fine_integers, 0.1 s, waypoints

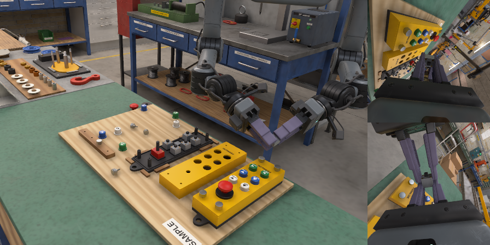R 489 -17 142, 56 71 -43, 61 0 79, 23. L 473 8 155, 56 -70 -44, 61 0 79, 23. Base. Camera 1234 -106 565, -87 -16 -47, -21 98 5
48928,-1652,14183,14340,21534,16251,2281,47274,770,15488,16844,11230,1146,2282,0,0,0

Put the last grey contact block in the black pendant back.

48913,-1685,14209,14281,21563,16185,3585,47268,785,15466,16930,11309,1087,0,-1,-1,0
